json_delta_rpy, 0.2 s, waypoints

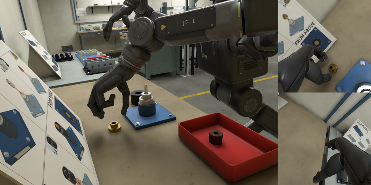R 470 -132 213, 0 0 -100, 100 0 0, 96, tips 15 -12 123, 21 106 124, 4 106 125, -13 107 122, -28 104 102. L 544 303 57, 0 0 -100, -100 10 0, 45, tips 14 -17 124, 24 -77 125, 6 -77 125, -10 -40 66, -21 -39 60. Camera 545 820 295, -14 -93 -34, -98 17 -7

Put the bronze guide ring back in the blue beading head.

{"right": {"position": {"x": 0.1, "y": 0.3, "z": 0.0}, "rotation": {"roll": 0.0, "pitch": -0.1, "yaw": 0.0}}, "left": {"position": {"x": 0.1, "y": -0.4, "z": -21.4}, "rotation": {"roll": 0.0, "pitch": 0.0, "yaw": -0.1}, "thumb": {"thumb_x": 0.1, "thumb_y": -0.1, "thumb_z": 0.0}, "ring": {"ring_x": 0.0, "ring_y": 0.0, "ring_z": 0.1}, "little": {"little_x": 0.3, "little_y": -0.3, "little_z": -0.7}}}
